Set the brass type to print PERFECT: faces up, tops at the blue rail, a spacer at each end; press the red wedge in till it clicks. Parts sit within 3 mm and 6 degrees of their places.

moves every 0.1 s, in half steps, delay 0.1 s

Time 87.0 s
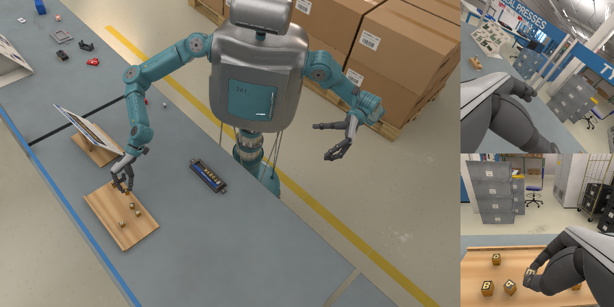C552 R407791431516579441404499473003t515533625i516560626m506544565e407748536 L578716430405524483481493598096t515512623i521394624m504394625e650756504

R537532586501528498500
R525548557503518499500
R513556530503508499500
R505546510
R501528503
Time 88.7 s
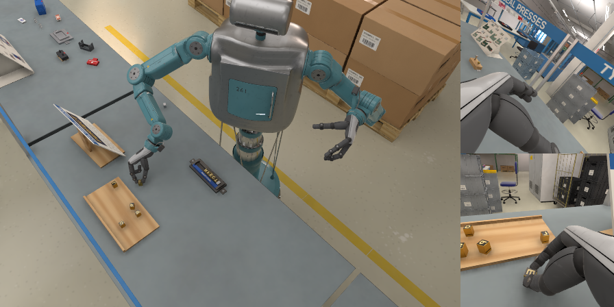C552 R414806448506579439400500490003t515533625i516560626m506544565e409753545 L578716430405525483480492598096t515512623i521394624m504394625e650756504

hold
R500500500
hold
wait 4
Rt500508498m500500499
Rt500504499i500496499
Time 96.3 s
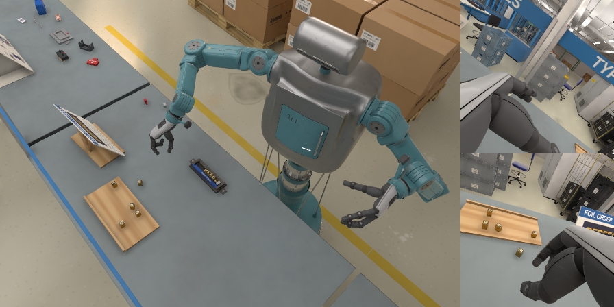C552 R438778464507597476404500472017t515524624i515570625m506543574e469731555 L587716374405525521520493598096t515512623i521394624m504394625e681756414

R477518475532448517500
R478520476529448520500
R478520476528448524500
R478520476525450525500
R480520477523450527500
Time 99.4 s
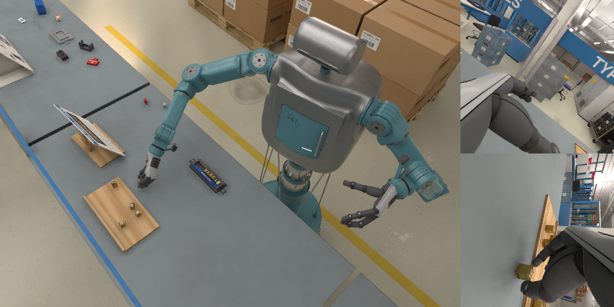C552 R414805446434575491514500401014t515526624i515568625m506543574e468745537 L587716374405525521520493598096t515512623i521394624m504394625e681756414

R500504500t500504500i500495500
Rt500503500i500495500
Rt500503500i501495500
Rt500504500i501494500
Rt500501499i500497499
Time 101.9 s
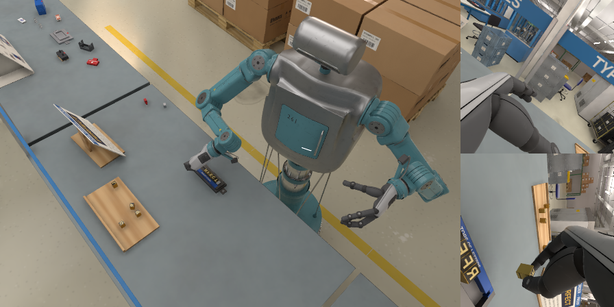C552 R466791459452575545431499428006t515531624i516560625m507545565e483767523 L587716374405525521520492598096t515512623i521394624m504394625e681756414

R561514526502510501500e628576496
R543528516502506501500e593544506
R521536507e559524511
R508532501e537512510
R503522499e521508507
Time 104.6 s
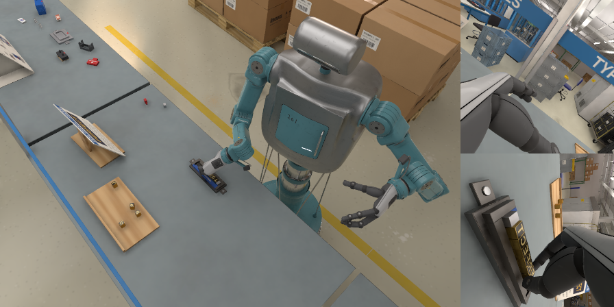C552 R479803462457575550425501434006t515531624i516560625m507545565e519787523 L587716374405525521520493598096t515512623i521394624m504394625e681756414

R500500500497500497500t500501500i500499500
Rt500499500i500501500
R499500502498500499500t500498500i500501500
R499498502498500499500t500498500i500502500
R500494500t500497500i500503500
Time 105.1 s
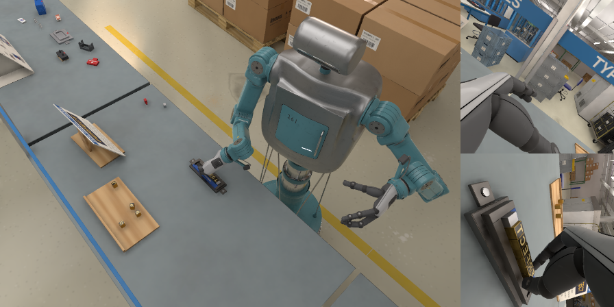C552 R479803462458577549425500434008t515530625i515562626m507545565e519787524 L587716374405525521520492598096t515512623i521394624m504394625e681756414

R501488498502500501500t500496500i500505500m500500502
R499480497503500503500t500497500m500501504
R491462495503496503500m500499507
R477450486500490500500
R453462470497480497500m499500502e475492479
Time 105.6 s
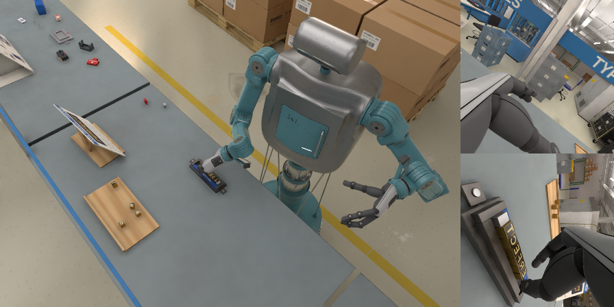C552 R478798462457576549425500433014t515526625i516567626m507545569e518787521 L587716374405524521520492598096t515512623i521394624m504394625e681756414

R429482453496470494500m499500502e476492484
R410496441496464494500
R399498435496458494500m500500502
R394500433494456494500m500500502
R394500433494454492500
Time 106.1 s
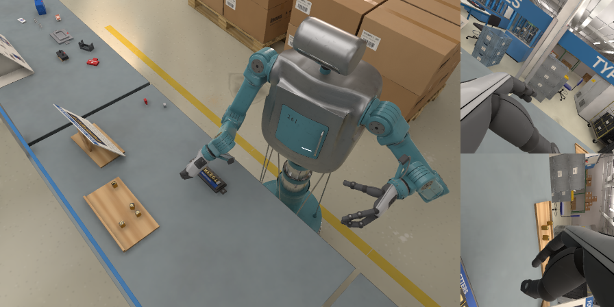C552 R459793449449579534446501416014t515526625i516567626m506544573e508783517 L587716374405524521520493598096t515512623i521394624m504394625e681756414

R394500433494454492500
R392498432494456492500
R392498432496456492500
R394500433497456491500
R406500441498460493500
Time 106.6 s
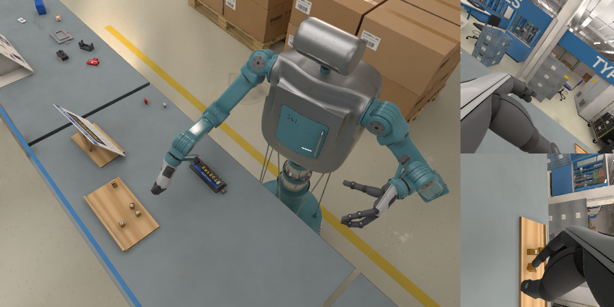C552 R431793429446584510483501401014t515526625i516567626m506544574e489770510 L587716374405525521520493598096t515512623i521394624m504394625e681756414

R421498453497468495500
R449498470497478495500
R473500485499488497500
R491502495
hold
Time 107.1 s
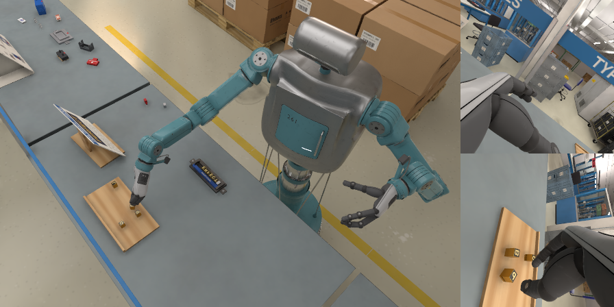C552 R414792418450587496508500400014t515526625i516567626m506544574e479755498 L587716374405525521520493598096t515512623i521394624m504394625e681756414

hold
R496508499
R492518499
R488536498
R487548500
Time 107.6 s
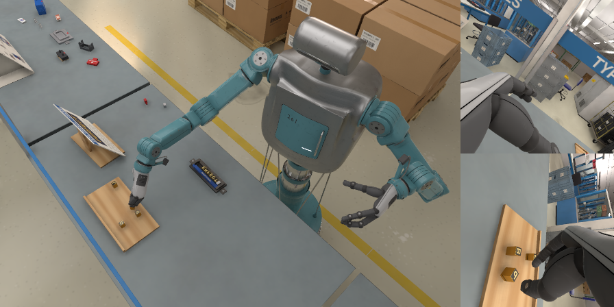C552 R413795418450586496508500400014t515526625i516567626m506544574e479754497 L587716374405525521520493598096t515512623i521394624m504394625e681756414

R492542499
R498526499
R500510500
hold
hold
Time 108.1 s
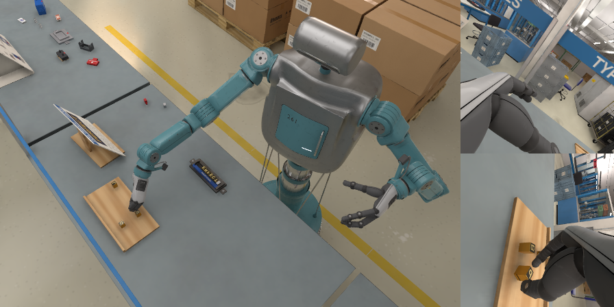C552 R411803418450586496508500400014t515526625i516567626m506544574e480754495 L587716374405525521520493598096t515512623i521394624m504394625e681756414

R500502500t500506500i500494500
R498504499
R498506499t500506500i500494500
Rt500505500i500494500
R500502500t500501500i500497500
Rt501504498i501495498m500500499
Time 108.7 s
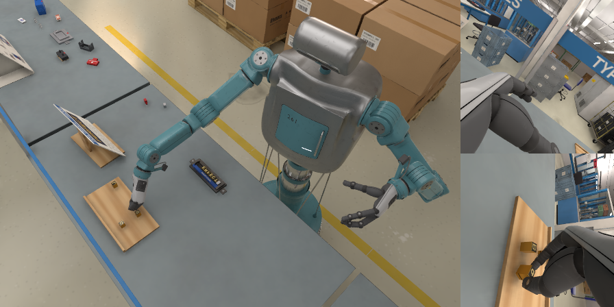C552 R411803418450586496508500400006t515531625i515561626m506544574e480753494 L587716374405525521520493598096t515512623i521394624m504394625e681756414

Rt501507497i501493497m500500497
hold
Rt500509498i501493498m500500497
R500494500m500500497
R500482500m500500497
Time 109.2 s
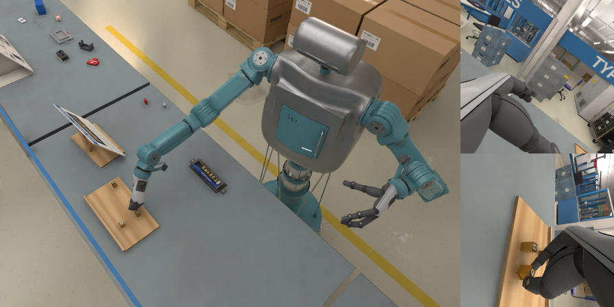C552 R411804418450586496508500400005t515532624i516560625m506544571e480753494 L587716374405525521520492598096t515512623i521394624m504394625e681756414

R503462503t501508498i501492498m500500497
R506442506500502500500
R524442516498510499500m500500497
R547464535500520500500
R575486552500530500500
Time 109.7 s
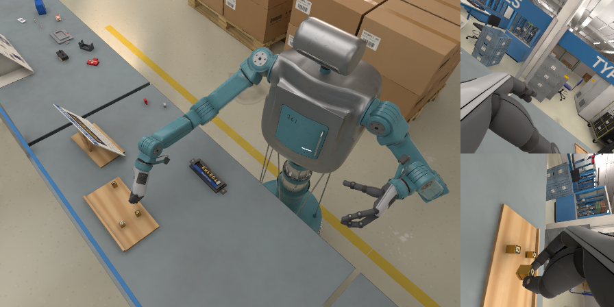C552 R415792420450586498503500400005t515532624i516561626m506544567e479755499 L587716374405525521520492598096t515512623i521394624m504394625e681756414

R594496567500538500500m500500498e546574570
R604500575500542500500
R607500578501546498500
R608500576501546498500
R608500576500546500500
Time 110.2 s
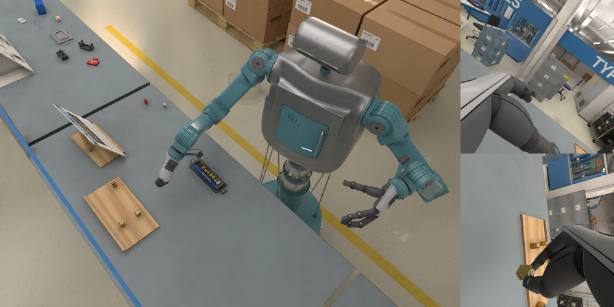C552 R440791440452587516468500405005t515532624i516561626m506544565e491773517 L587716374405524521520493598096t515512623i521394624m504394625e681756414

R607502578500546500500
R607502578503546499500
R600502573503542499500
R590502566503538499500
R568514550503530499500
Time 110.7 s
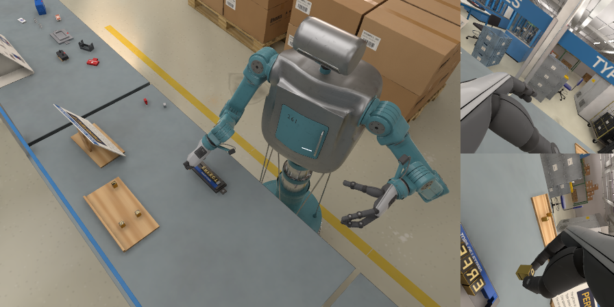C552 R467791460462587532434499425005t515532624i516561626m506544565e508783525 L587716374405524521520492598096t515512623i521394624m504394625e681756414

R541532528503518499500
R519538513503508499500
R508532503
R503520499
hold
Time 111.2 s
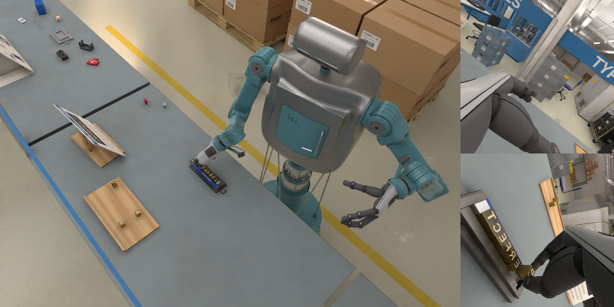C552 R475798466467587537426500433005t515532624i516561626m506544565e517786530 L587716374405525521520492598096t515512623i521394624m504394625e681756414

R500502500
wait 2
R500500500497500501500
R500502500497498503500
R501502503497498503500
R502502501
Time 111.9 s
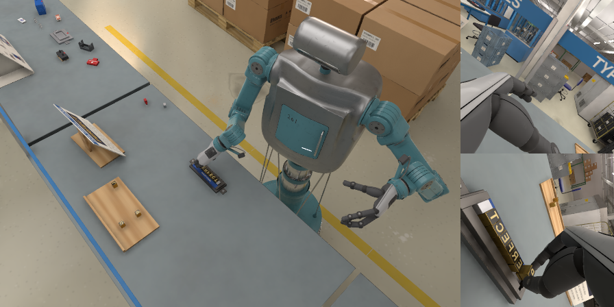C552 R475799466466587536426499433005t515532624i516561626m506544565e517786531 L587716374405525521520492598096t515512623i521394624m504394625e681756414

R501504498
R501506498
R503506499
R503508499
R501510498
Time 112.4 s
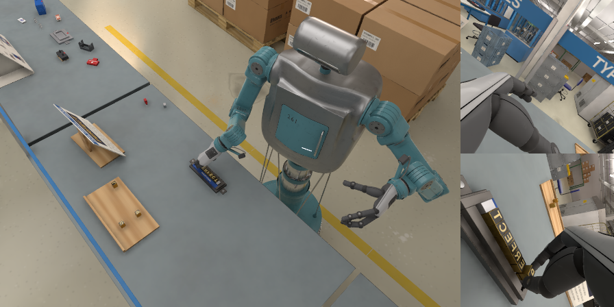C552 R476800466465587535426498432005t515532624i516561626m506544565e518786532 L587716374405525521520493598096t515512623i521394624m504394625e681756414

R503510497
R503508497
hold
R500502500
hold
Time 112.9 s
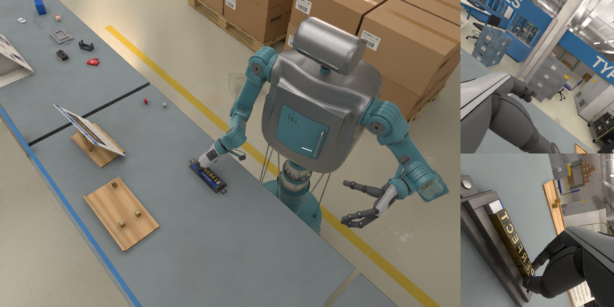C552 R476802466465587535426498433005t515532624i516561626m506544565e519787532 L587716374405525521520492598096t515512623i521394624m504394625e681756414

hold
R500500500498500499500t500505499i501494498
Rt500502500i500498500
R499500502497500497500t500499500i500501500
Rt500499500
R500498500t500498500i500502500
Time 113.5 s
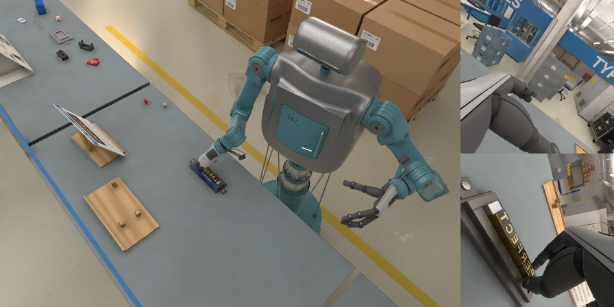C552 R476803466466588534426497433007t515531625i515562626m506544565e519787533 L587716374405525521520492598096t515512623i521394624m504394625e681756414

R500496500t500498500i499502500
R500486500502500501500t500494500i499507500m500500501
R500474500503502503500m500500502
R494462504500506500500m500497505
R485458514495514496500m500498505
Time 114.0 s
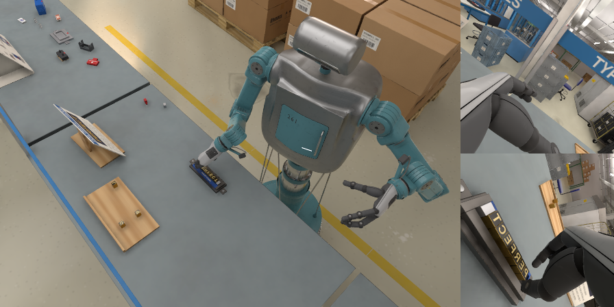C552 R476799466466587535426498433016t515525625i515568626m506544566e518787531 L587716374405525521520493598096t515512623i521394624m504394625e681756414

R470468532487528489500m500499504
R459486547481540487500
R451496558475548485500m500500502
R448498563473552487500m500500502
R447498565472554491500m500500502
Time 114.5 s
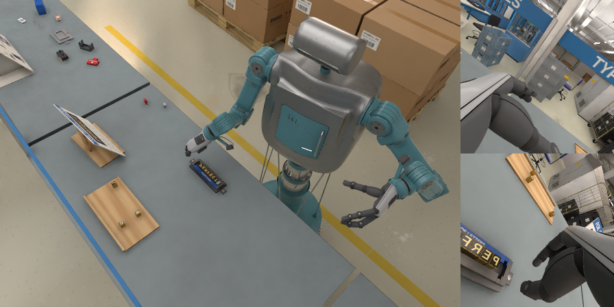C552 R467793476486595528408498461016t515524625i515570626m506542571e519787529 L587716374405524521520493598096t515512623i521394624m504394625e681756414

R448498567470554494500m500501502
R448500569470554496500e502500520
R449500572469554498500e494496530
R449500578468554502500m500501501e496496539
R450502582468554506500e504496537
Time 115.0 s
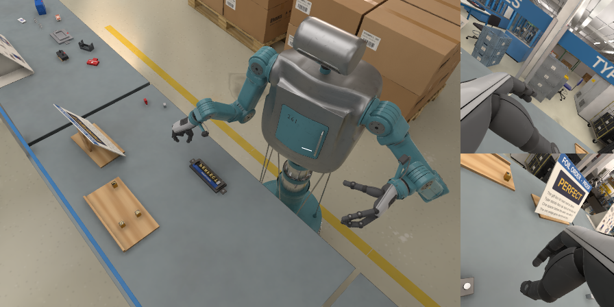C552 R454793494499600502400499510017t515524625i515570626m506543573e520787532 L587716374405524521520493598096t515512623i521394624m504394625e681756414

R452504587472554510500e511496542
R453506592471554511500e518496540
R456508601472554516500e523496544
R462510608473554518500e529494547
R469510614477554520500e534490551
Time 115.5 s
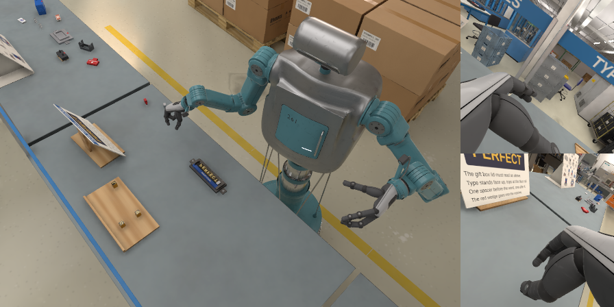C552 R441795517484596478418499557017t515524625i515570626m507543574e524786543 L587716374405524521520492598096t515512623i521394624m504394625e681756414

R473510620478556522500e538486551
R483510627481556525500e542478563
R491510630483554526500e546476564
R500510622487548525500e545472561
R505508605491540522500e540476545
